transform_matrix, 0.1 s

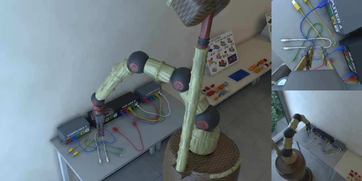R 590 299 86, 1 0 -100, 94 -33 1, 27. Base. Camera -592 879 1423, 65 -46 -61, -57 -82 3
matrix: 0.333 0.943 0.007 0.590 0.943 -0.333 0.001 0.299 0.003 0.006 -1.000 0.086; gripper: 0.027
base: 0.000 0.000 0.000

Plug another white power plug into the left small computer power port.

matrix: 0.173 0.985 0.005 0.575 0.985 -0.173 0.001 0.309 0.002 0.005 -1.000 0.086
